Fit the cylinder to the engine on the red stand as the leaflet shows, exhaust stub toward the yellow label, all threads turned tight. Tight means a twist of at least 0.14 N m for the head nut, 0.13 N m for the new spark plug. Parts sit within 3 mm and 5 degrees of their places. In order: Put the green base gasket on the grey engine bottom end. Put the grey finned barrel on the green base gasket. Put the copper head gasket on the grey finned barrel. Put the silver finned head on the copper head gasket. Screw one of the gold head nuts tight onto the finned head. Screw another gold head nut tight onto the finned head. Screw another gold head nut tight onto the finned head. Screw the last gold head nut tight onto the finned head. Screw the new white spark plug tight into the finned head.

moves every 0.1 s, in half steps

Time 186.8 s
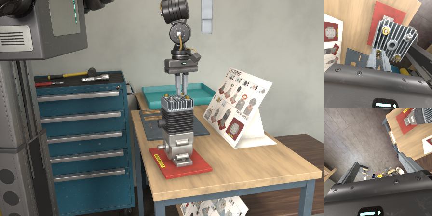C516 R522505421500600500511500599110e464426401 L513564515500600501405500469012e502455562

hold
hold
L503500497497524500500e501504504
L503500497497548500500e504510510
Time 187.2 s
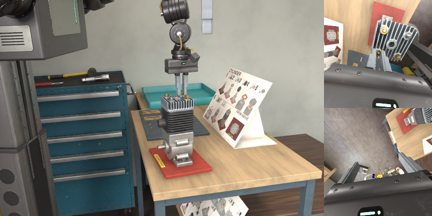C516 R522505421500600500511500599110e464426401 L513564515500600501403500477012e502455562

L503500497499560498500
L502500499500562500500
L500500497500562500500e501504502
L500500497500562500500
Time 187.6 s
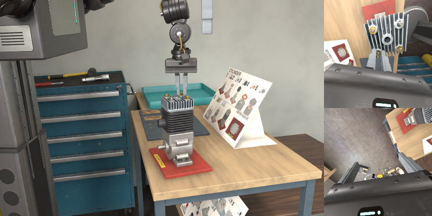C516 R522505421500600500511500599110e464426401 L513564515500600501402500520012e502455562

L500500497498564501500
L500500497498564501500e499496498
L502500499500564500500e502508506
L502500499500560500500
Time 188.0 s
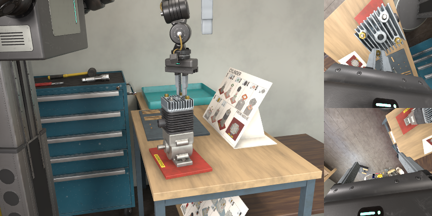C516 R522505421500600500511500599110e464426401 L513564515500600501419500559013e502456562

L502500499500540500500
hold
L502500499500504500504
hold
hold
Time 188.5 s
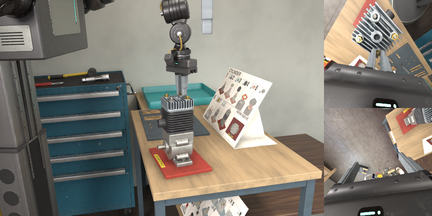C516 R522505421500600500511500599110e464426401 L514564515500600501431499572013e502456562

hold
hold
L502500499499502498510
hold
hold
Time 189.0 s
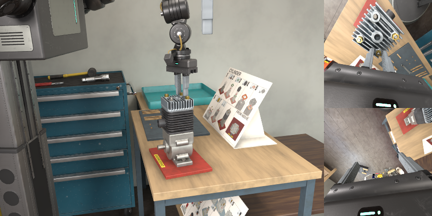C516 R523505421500600500511500599110e464426401 L514564515501600500431500573023e502455562

L498500501
L497488503501498502500
L498466504501494502500
L501446520500486500500
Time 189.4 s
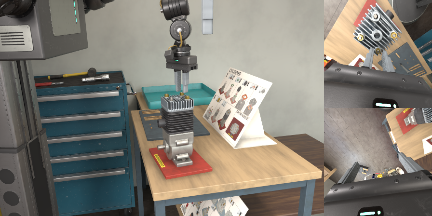C516 R523505421500600500511500599110e464426401 L514561515500600501430499572023e502453563

L502440546500474500500
L502448570500464500500
L503466585500460500500
L503486592500460500500
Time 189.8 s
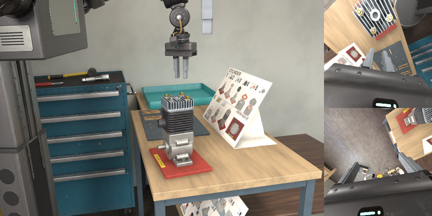C516 R522505421500600500511500599110e464426401 L514550530500600500414500551023e501446577

L505500594500460500500
L505514591500462500500
L504522590500462500500e491528587
L502526591500460500500e489544591
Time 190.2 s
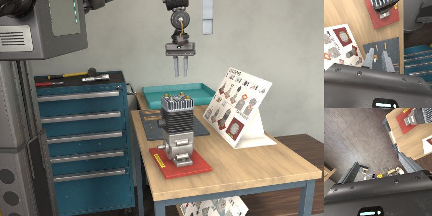C516 R523505421500600500511500599110e464426401 L515553549500600500403500525023e499449595

L504528590500460500500e486542584
L504534590500462500500
L504536587500462500500e478546578
L503536585501462502500
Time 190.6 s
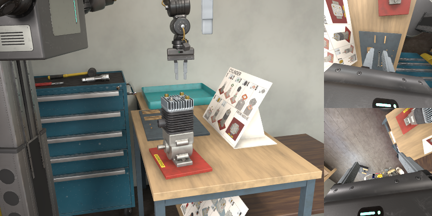C516 R523505421500600500511500599110e464426401 L516560567500600500400500497023e495458613

L503536585501460502500
L504536587500460500500
L504536584500462497500e464538566
L503538585502462499500e465544560
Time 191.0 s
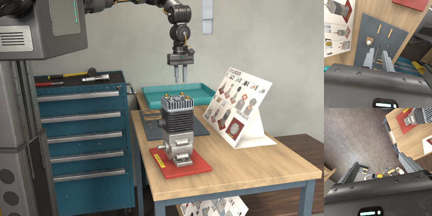C516 R523505421500600500511500599110e464426401 L517568585500600500405500469023e488465627

L502538588500460500500
L504538587500460500500
L504538584500462500500
L504538584502462499500
